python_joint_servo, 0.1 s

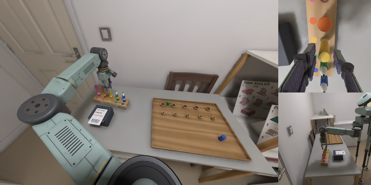R joints -71 101 84 78 80 98 90, 732 299 148, 0 0 -100, 99 -16 0, 34. Torso joints 605. Base. Camera 239 11 581, 73 10 -67, 13 -99 0
arm.servo_j([-1.233, 1.762, 1.459, 1.369, 1.404, 1.719, 1.568])
arm.gripper.move(0.034)
torso.move(0.605)
base.move(0.000, 0.000, 0.000)

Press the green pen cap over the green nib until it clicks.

arm.servo_j([-1.232, 1.763, 1.459, 1.369, 1.403, 1.719, 1.568])
